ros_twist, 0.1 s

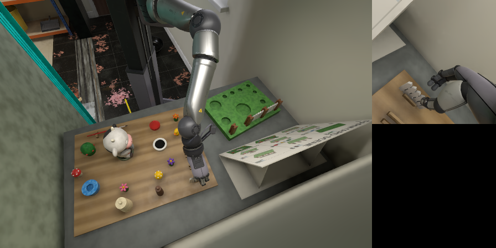R 334 -665 86, 0 0 -100, 47 -88 0, 24, tips 12 21 105, 20 58 105, 6 58 105, -8 33 55. Base. Camera 309 -852 702, -8 53 -84, 99 17 1

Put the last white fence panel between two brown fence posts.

twist: {linear: {x: -0.001, y: 0.001, z: -0.034}, angular: {x: 0.00, y: 0.00, z: 0.00}}
gripper: {position: 0.023}
thumb: {thumb_x: 0.000, thumb_y: 0.000, thumb_z: 0.000}
index: {index_x: 0.000, index_y: 0.000, index_z: 0.000}
middle: {middle_x: 0.000, middle_y: 0.000, middle_z: 0.000}
ring: {ring_x: 0.000, ring_y: 0.000, ring_z: 0.000}
cmd_vel: {linear: {x: 0.000, y: 0.000}, angular: {z: 0.00}}
